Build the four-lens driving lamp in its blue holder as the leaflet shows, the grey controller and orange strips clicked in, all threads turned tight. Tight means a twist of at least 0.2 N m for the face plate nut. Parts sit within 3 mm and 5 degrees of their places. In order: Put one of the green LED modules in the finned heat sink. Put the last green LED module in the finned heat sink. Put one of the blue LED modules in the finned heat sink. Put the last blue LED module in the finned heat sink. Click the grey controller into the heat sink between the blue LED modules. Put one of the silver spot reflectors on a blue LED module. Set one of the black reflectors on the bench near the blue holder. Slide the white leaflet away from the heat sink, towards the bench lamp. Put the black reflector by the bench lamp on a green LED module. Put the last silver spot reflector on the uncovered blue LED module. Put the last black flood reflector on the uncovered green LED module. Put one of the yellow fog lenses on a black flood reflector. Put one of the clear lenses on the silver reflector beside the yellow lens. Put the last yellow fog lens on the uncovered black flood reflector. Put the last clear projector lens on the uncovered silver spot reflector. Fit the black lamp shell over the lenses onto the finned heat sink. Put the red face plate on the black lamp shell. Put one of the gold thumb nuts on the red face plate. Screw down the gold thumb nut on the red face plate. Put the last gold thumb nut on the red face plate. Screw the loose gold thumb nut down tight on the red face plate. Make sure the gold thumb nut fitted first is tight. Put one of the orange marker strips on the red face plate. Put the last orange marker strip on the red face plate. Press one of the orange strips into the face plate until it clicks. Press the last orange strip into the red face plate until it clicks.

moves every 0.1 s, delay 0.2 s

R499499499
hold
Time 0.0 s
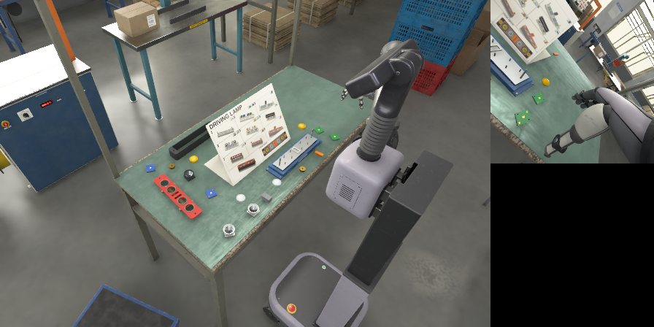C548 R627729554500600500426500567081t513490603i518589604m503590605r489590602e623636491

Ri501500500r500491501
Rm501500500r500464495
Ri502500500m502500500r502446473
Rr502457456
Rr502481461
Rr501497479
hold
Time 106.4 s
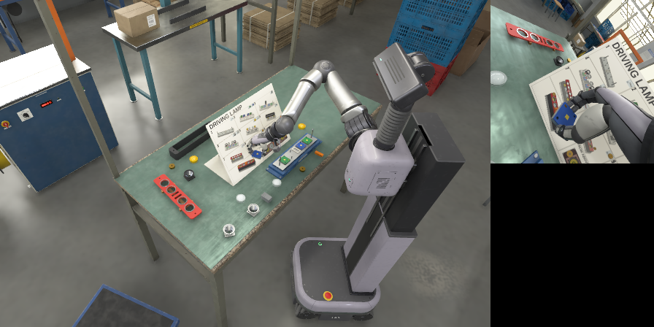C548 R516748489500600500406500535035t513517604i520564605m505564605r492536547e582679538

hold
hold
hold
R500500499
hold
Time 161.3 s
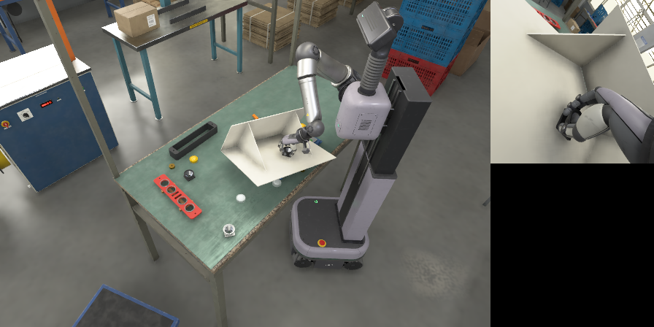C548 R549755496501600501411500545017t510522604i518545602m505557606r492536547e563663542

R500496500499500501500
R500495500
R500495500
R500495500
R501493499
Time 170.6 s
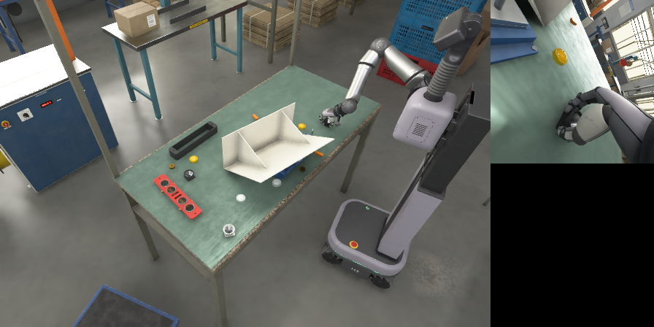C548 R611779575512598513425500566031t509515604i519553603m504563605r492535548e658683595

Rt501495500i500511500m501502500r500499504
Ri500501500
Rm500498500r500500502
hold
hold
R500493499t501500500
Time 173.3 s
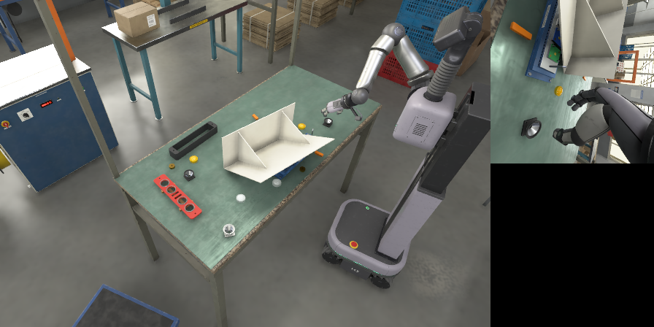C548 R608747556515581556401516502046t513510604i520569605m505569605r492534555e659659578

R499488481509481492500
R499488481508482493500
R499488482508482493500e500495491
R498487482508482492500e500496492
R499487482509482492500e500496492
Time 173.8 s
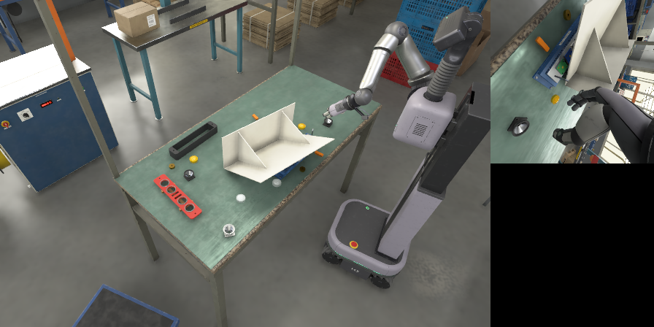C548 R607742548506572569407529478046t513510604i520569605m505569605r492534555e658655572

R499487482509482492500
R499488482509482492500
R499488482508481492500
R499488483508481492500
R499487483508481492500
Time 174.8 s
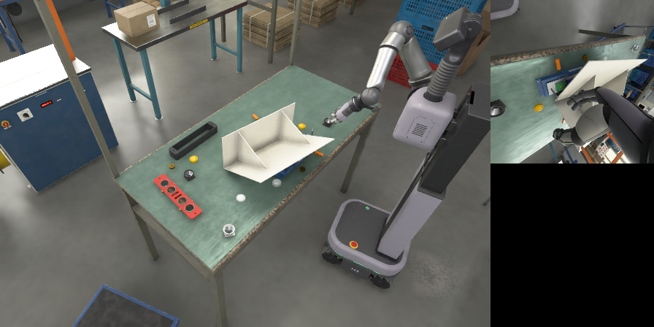C548 R605730534478554582440558445046t513510604i520569605m505569605r492534555e659651564

R499487483508482492500
R499487483509482492500
R499487484509482492500
R499487484509482492500
R499487484508482492500e497502498
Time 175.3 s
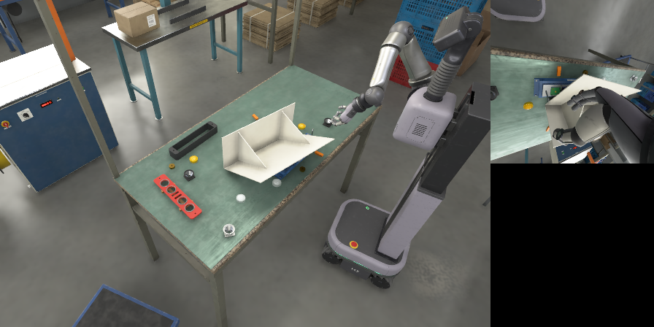C548 R604725527461547580463571440046t513510604i520569605m505569605r492534555e658650562

R499488485508483493500e496502498
R499490486507484494500
R499492489505488495500
R500495493504492497500
hold
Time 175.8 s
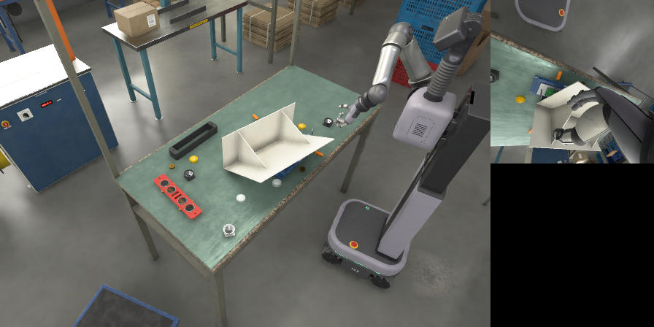C548 R603719520446542573487581443046t513510604i520569605m505569605r492534555e657651561

R500498499
R500499499
hold
hold
B501499503
B504498511
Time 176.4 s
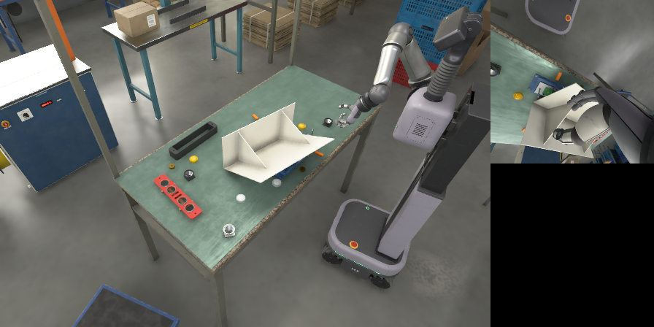C548 R603718518442541570493584445046t513510604i520569605m505569605r492534555e657650560

B509495522
B515492534
B520489545
B523487555
B527486564
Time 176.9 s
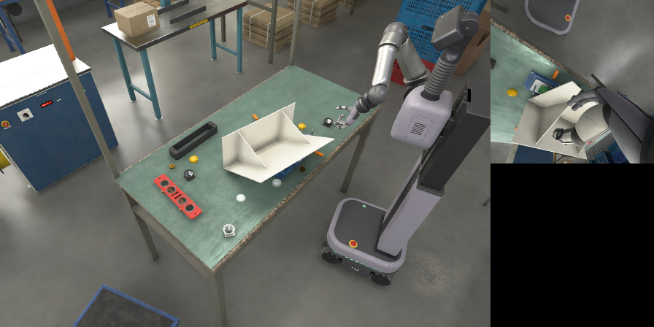C548 R599718515437541566497584445046t513510604i520569605m505569605r492534555e651650561

B530485571
R499500499500500499500 B532484576
B533483580
B534483581
B534483581
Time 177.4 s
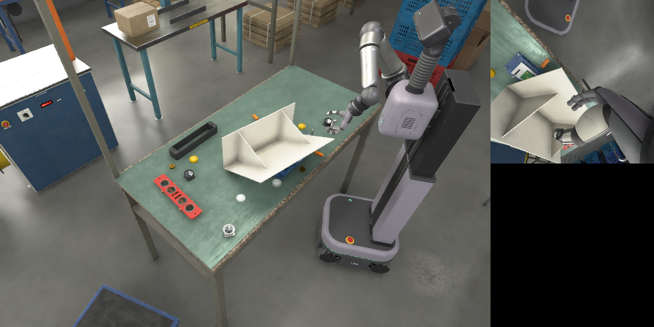C548 R588718505423542549511584446046t513510604i520569605m505569605r492534555e629650562

B533483578
B531484574
B529485567
B526487560
B521489551
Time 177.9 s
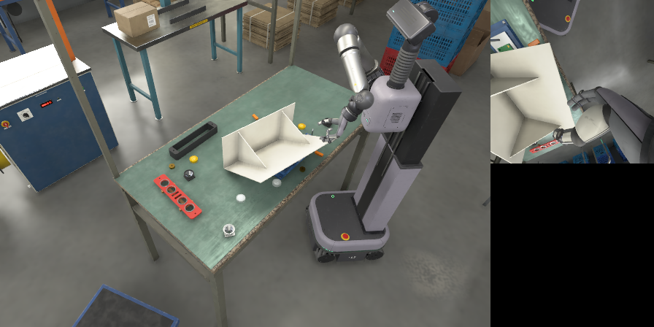C548 R579718491413542525526583451046t513510604i520569605m505569605r492534555e602651556

B516491541
B512493529
B507496517
hold
hold
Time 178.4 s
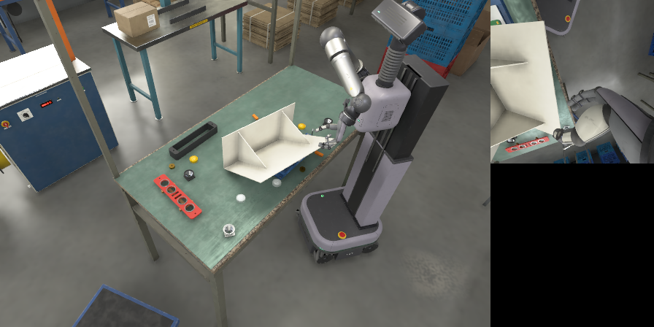C548 R576718481410542511533583456046t513510604i520569605m505569605r492534555e587651549

R502499500
hold
hold
hold
hold
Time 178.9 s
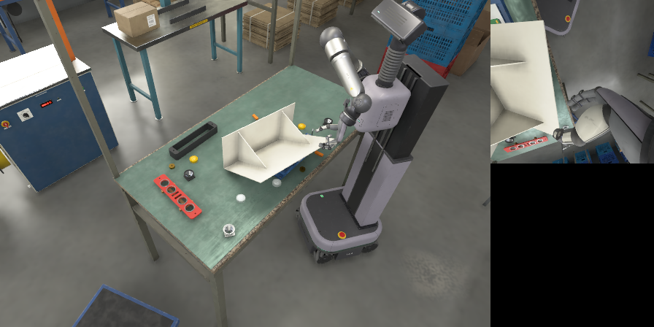C548 R576718481410542511533583456046t513510604i520569605m505569605r492534555e586651549

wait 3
R500505500
R500511500
R499521501
R498529501500501500500
R498536501
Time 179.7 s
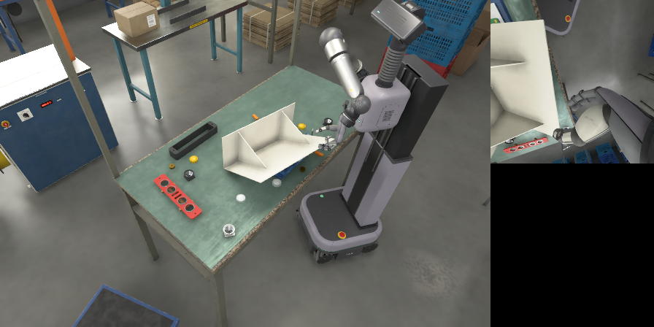C548 R576720481410542511533583456046t513510604i520569605m505569605r492534555e586651548

R497538501e494512483
R498538501e494514483
R498536501500501500500e494514483
R499529501
R499521501
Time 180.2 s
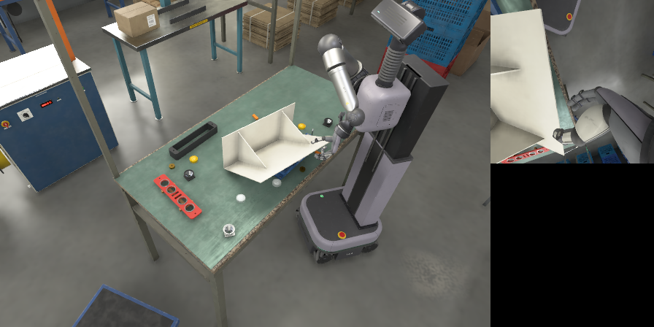C548 R575736482410542512533584456046t513510604i520569605m505569605r492534555e584655542

R500511500
R500505500
hold
hold
hold
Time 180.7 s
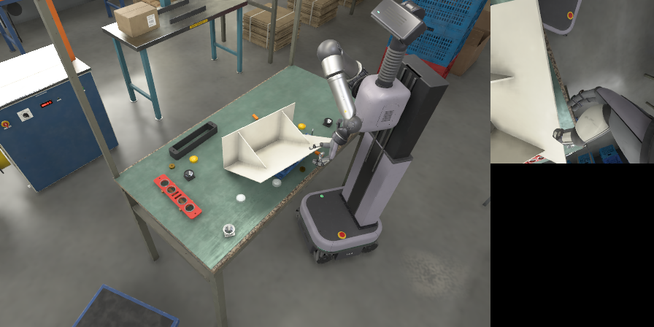C548 R574743482410542513532584456046t513510604i520569605m505569605r492534555e583658538

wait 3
R496501501t500506500i500495500m500495500
R492503502501500501500
R487505503i500495500m500495500
R484506503502500502500t500504500m500498500
R483506503t501513498i499494499m500494499r500500498
R483506503502500502500t500502500i500498500m500498500r499500500
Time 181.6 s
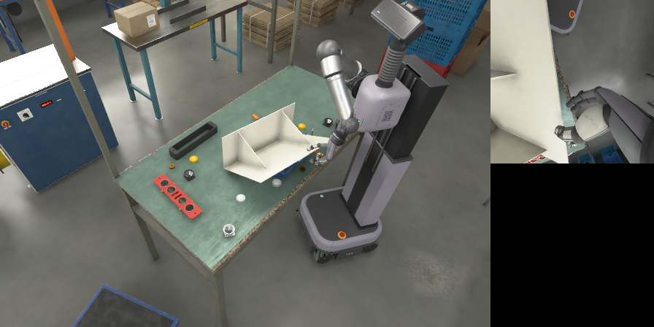C548 R571744483410541513532584456035t513515604i520563605m505563605r492534555e583658538

R485506503502500501500t500497500i500501500m500501500r500500501
R487505503r500500501
R492503502e495504502
Re497503501
hold
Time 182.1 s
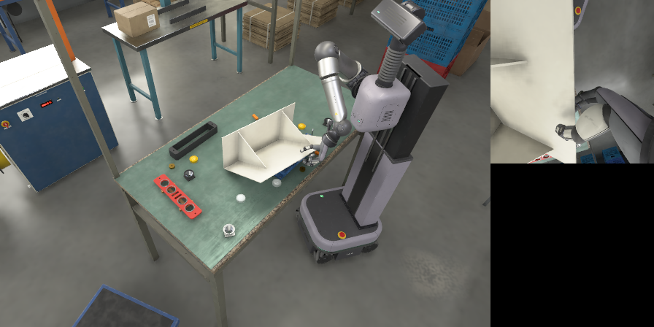C548 R564747484409539514530586459033t513517604i520562605m505563605r492534555e581660538

Rt500504500i500496500m500496500
Ri500495500
Ri500495500m500496500
Rt500503500i500495500m500496500
Ri500495500m500496500
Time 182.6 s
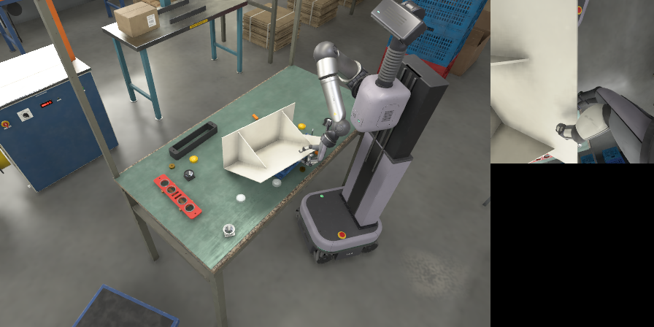C548 R564747484409539514530586459027t513519604i520559605m505560605r492534555e580660539

Rt499503500i500495500m500496500
Rt499503500i500495500m500496500
Rt500503500i500495500m500496500
Rt500503500i500495500m500496500
Rt500503500i500495500m500496500
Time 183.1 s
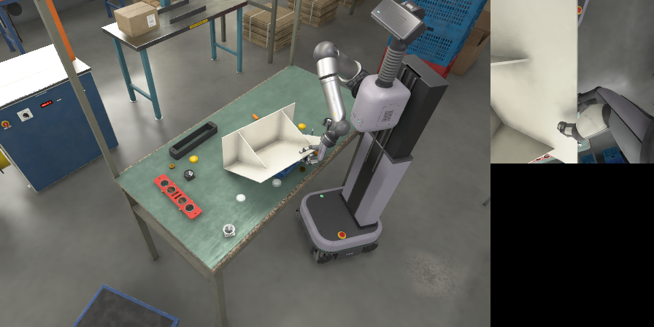C548 R564747484409539514530586459017t512523604i520552605m505554605r492534555e580660539

Rt500503500i500495500m500496500
Rt500504500i500494500m500496500
Rt500504500m500495500
R500500500t500504500i500499499m500495500
Rt500504500i500500499m500495500
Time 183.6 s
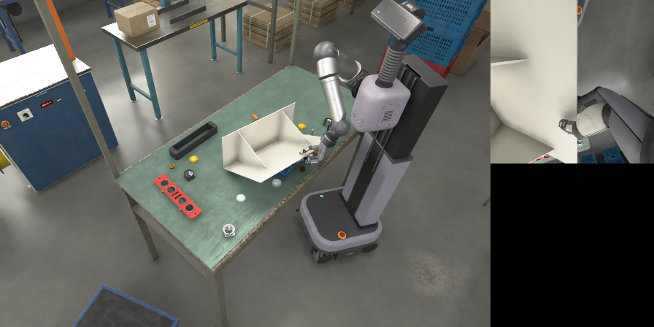C548 R564747484409539514530586459006t513528604i520545606m505548605r492534555e580660539

Rt500504500i500501499
Rt500506499i499494498m500498499
Rt502519492i497488495m499492495r500500498
Rt504530484i494482492m498487491
Rt505533481i493482491m499486491r500500497
Rt505534480i491481490m498485491
Rr500500498
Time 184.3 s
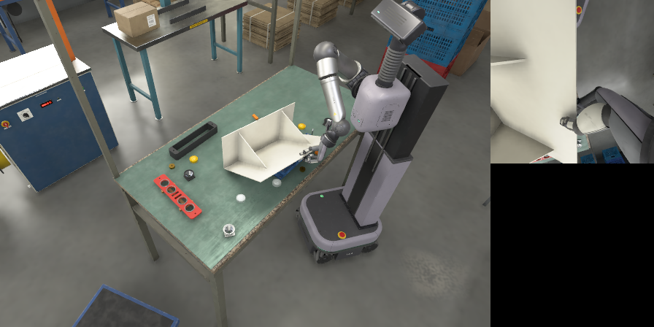C548 R564747484409539514530586459000t513531604i522541605m505542604r492534554e580660539

Rr500500498
Rm498486491r500500498
hold
Rr500500498
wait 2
R500497501r500501498
R499494502499500499500
R496489505496500498500
R494484508494500496500
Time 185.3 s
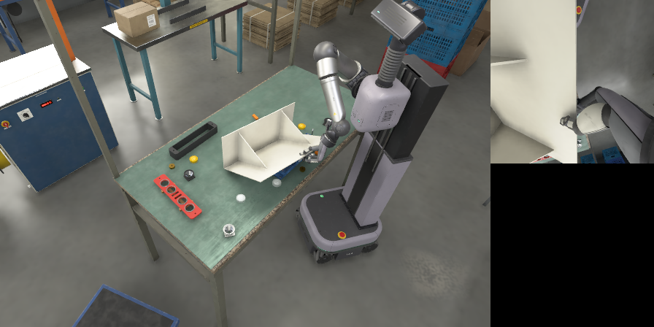C548 R564747484409539514530586458000t513531604i521541605m505541604r492534548e580660539

R492479511492499495500m498487492r500501499
R491477513491499493500e492493543
R490476515491500493500e492496547
R489476516491500493500
R489476516491500493500
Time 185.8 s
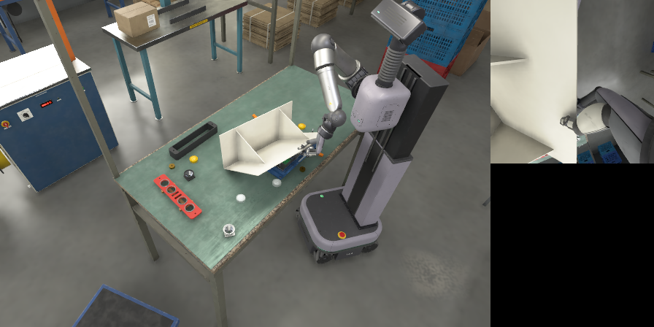C548 R561740488412546510536580451000t513532604i521541605m505541604r492536547e578657551

R488477517491500493500
R488478517491500493500
R487479518491500493500
R487480519491500493500
R487481519491500494500
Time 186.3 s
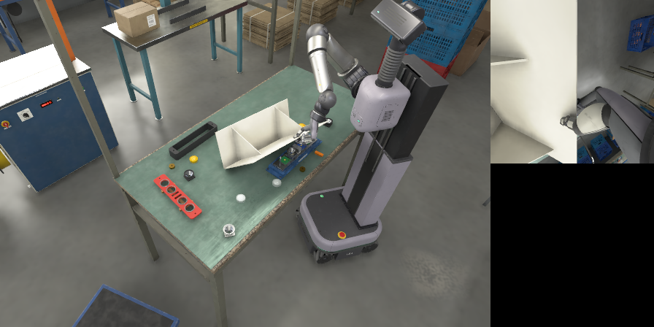C548 R556731495417556503544568441000t513532604i521541605m505541604r492536546e576657572

R488483518491501494500
R489485516492501495500
R492489512494500496500
R494493508496500497500
R497496503
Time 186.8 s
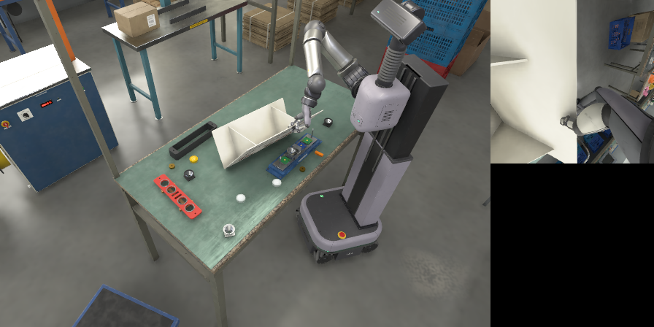C548 R550723503423564495549554432000t513532604i521541605m505541604r492536546e578662590

hold
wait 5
R501499498
hold
hold
hold
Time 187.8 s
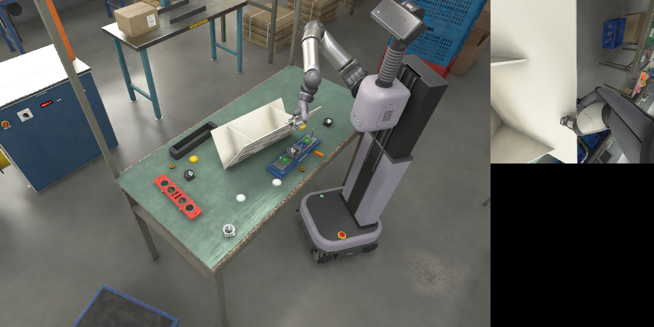C548 R549722505425565492551550430000t513532604i521541605m505541604r492536546e578664594

R499498501500500500500
R498496504498500499500t506534479
R494493509496500497500
R491491513494499495500e501518523
R488489518493500494500
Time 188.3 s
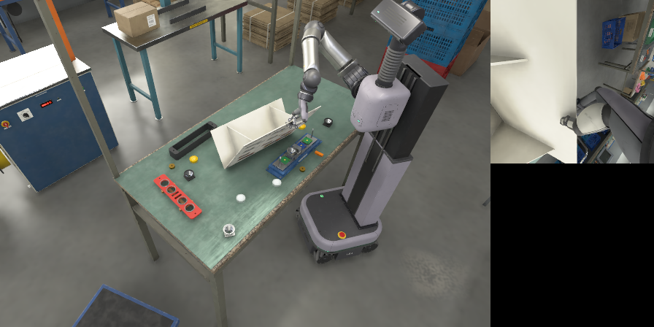C548 R548721505425566491551549429000t513532604i521541605m505541605r492536546e578664594

R486488521491500494500
R485488522491500493500
R484489523490500493500
R483490523491500493500
R483491524491500493500
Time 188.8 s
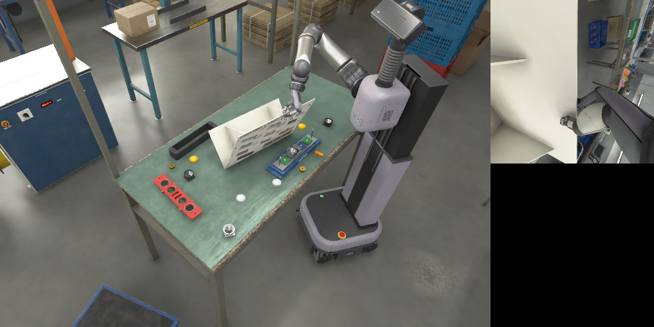C548 R542716513432571483555535424000t513532604i521541605m505541605r492536546e580673606

R483492524491500493500
R483494524490500493500
R483494524490500493500
R483494524490500493500
R483494522490499492500
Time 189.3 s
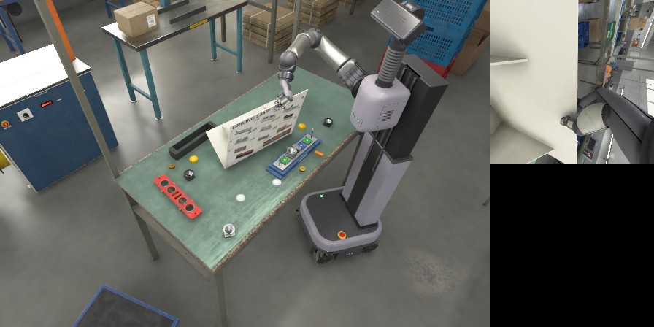C548 R535713523439574472558517420000t513532604i521541605m505541605r492536546e584682615

R482493518490497492500
R481494510489494491500
R480496501489491491500
R481499493489490491500i491480488
R482502489490490492500
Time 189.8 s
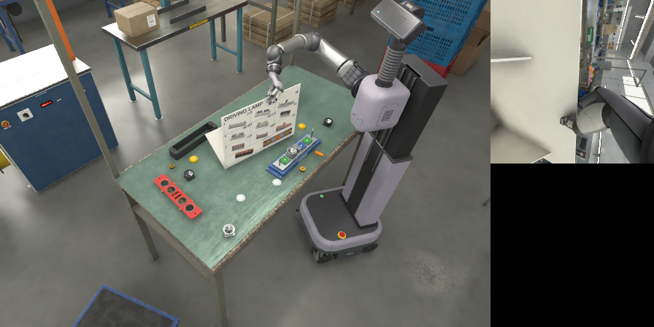C548 R527711531451576457563497422000t514532604i521541605m505541604r492536546e585687618

R487502489493492494500
R492502491495495496500
R497500495
R499500497499499499500
hold
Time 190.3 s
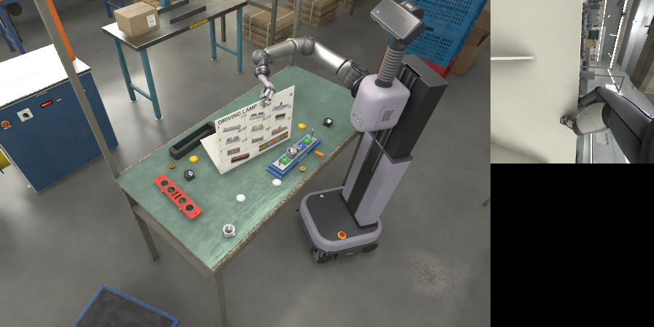C548 R521711527465574443570481431000t514533604i521542605m505541605r492536546e577689611

hold
hold
R502499498501500501500
R503497497503500503500
R505495495505500505500
R507493493507499507500
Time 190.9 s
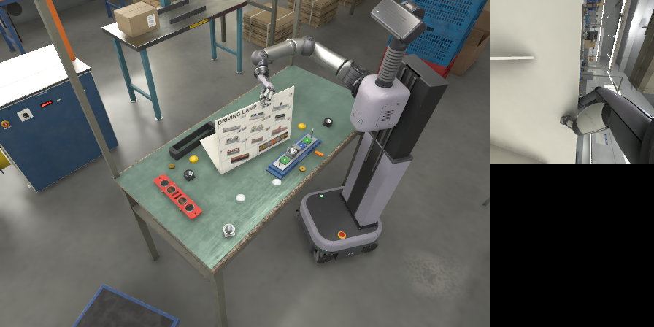C548 R521711527465574443570481432000t514533604i521542605m506542605r492536546e576689610

R508493493506499506500
R506494495505500505500
R504496497503500503500
hold
hold
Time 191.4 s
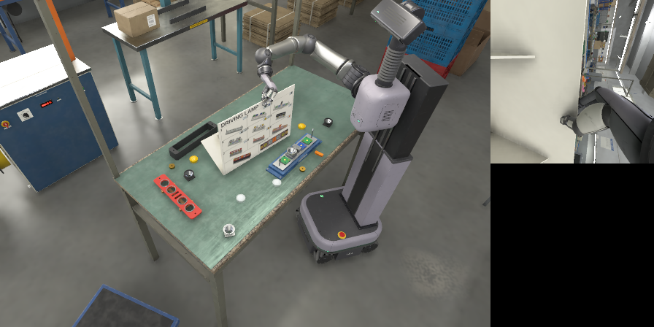C548 R523710525459575448572491431000t514533604i521542605m506541605r492536546e577686610

hold
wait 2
R503498500
hold
hold
Rt504533480i490478488m498487492
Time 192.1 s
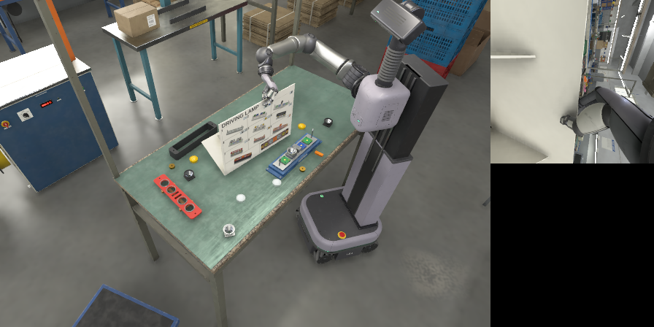C548 R523709525459576449572493431000t514533604i521542605m505541605r492536546e577686610

hold
hold
R502499498
R503498496500499501500
R505498493500497500500
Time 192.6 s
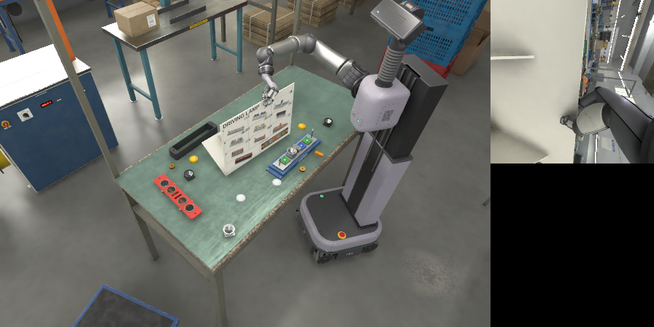C548 R523709525459576449572493431000t514532604i521541605m506541605r492536546e577686610

R507498490500495500500
R508498489500494500500
R508498489500495500500
R506497491500496500500
R505497493500497500500
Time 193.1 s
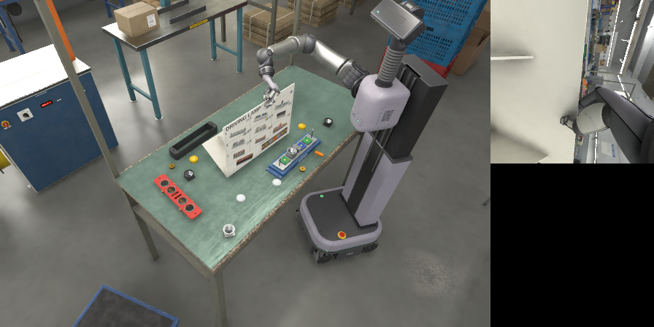C548 R525709522461576447575493434000t514532604i521541605m506541605r492536546e576685609

hold
hold
hold
R501500501
R500502502
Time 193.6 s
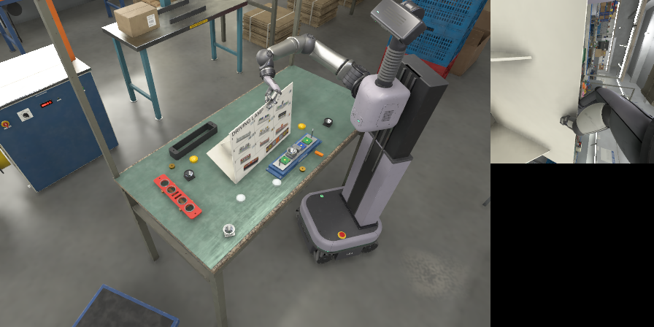C548 R527709520463576446578493437000t514532604i521541605m506542605r492536546e575685607

R499505505499500499500
R498507508498500498500
R495508512497500497500
R492508513496500496500
R489507514495500495500
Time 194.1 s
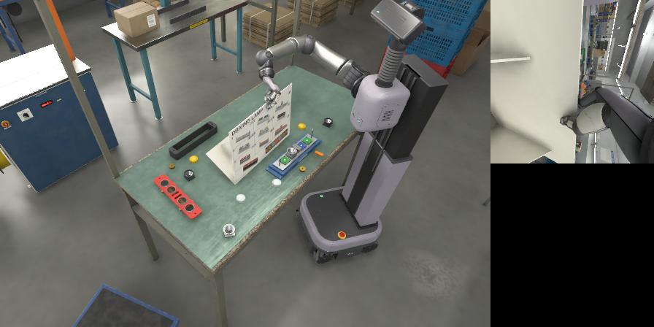C548 R526710521464575445578491437000t514532604i521541605m506542605r492536546e575686608

R487506514495500494500
R486507515495500493500
R485508516495500493500
R485509516495500493500
R486509515495500493500
